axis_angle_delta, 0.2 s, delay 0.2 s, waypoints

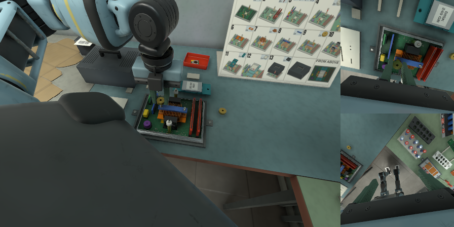R 387 -192 316, 0 0 -100, 0 -100 0, 110. L 382 262 86, -1 0 -100, 57 -82 -1, 24. Base. Head 43 54. Camera 198 50 399, 43 40 -81, 69 -73 0

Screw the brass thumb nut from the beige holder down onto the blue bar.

right position: 0.1 0.0 0.0
left position: 0.0 0.0 -0.4; gripper: 2.0
base: 0.0 0.0 0.0
